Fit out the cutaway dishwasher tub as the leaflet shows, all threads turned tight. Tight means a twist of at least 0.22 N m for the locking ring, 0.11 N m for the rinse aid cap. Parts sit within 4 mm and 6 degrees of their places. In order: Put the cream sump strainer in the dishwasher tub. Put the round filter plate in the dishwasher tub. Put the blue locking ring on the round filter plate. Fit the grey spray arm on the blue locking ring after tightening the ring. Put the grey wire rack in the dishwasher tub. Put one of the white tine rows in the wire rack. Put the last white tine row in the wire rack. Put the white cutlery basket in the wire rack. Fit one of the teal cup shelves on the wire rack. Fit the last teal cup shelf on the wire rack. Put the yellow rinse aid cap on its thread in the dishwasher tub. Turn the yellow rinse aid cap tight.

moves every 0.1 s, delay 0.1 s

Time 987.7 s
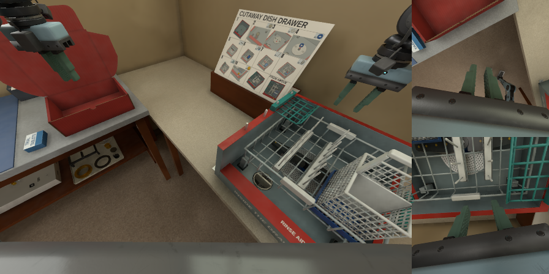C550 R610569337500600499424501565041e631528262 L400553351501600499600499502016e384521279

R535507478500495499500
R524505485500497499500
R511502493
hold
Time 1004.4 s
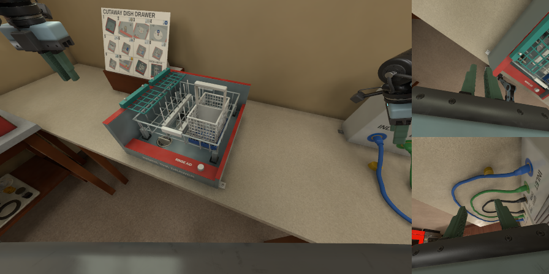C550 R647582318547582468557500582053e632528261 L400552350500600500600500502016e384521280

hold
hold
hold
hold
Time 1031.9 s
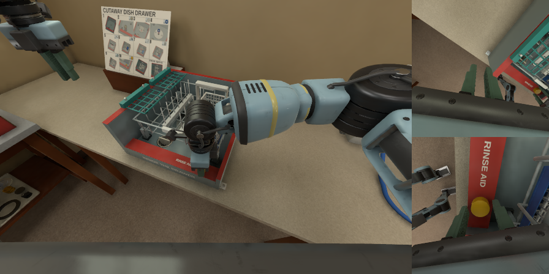C550 R497609306500600500504500600046e572536300 L400552350501600499600500502016e384521279

R501474499500500500505
R501467497
R503464491500500500505
R507464483
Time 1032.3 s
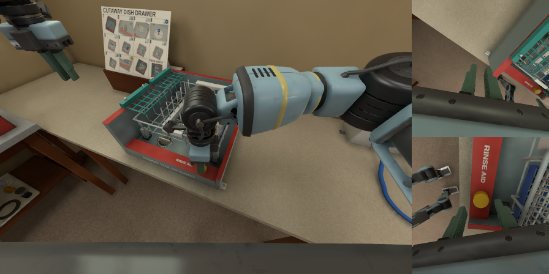C550 R497598305500600500504500600054e573531299 L400552350501600499600500502016e384521279

R511465476500500500505e512476493
R513465471
R513466469500500499504
R513468470
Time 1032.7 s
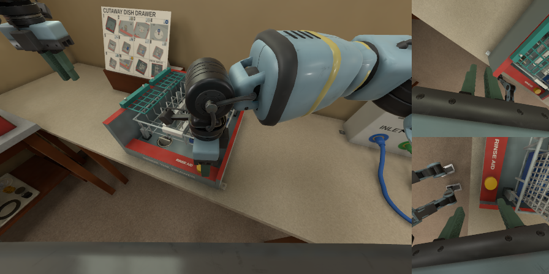C550 R501584297499600500504500600064e579521296 L400553350501600499600499502016e384521279

R511472474499500500500
R508479480
R505487488
R502495495
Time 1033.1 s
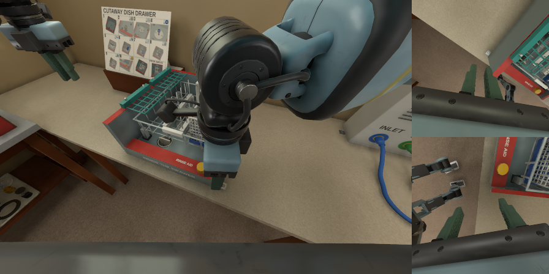C550 R506570284500600500504500600068e583514293 L400553350501600499600499502016e384521279

R500499499500500500503
hold
hold
hold
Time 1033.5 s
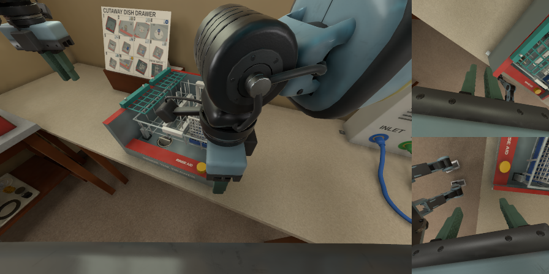C550 R507569283500600500504500600071e583513292 L400553350501600499600499502016e384521279

hold
hold
hold
hold
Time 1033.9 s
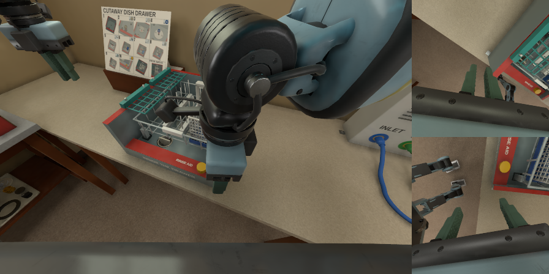C550 R507569283500600500504500600071e583513292 L400553350501600499600500502016e384521279

hold
hold
hold
hold
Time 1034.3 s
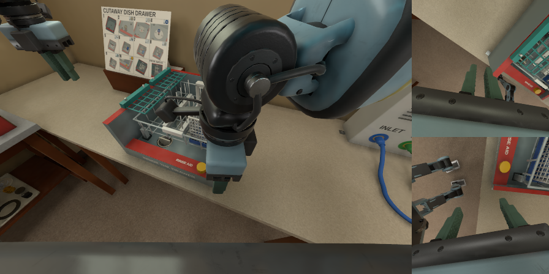C550 R507569283500600500504500600071e583513292 L400553350501600499600500502016e384521279

done
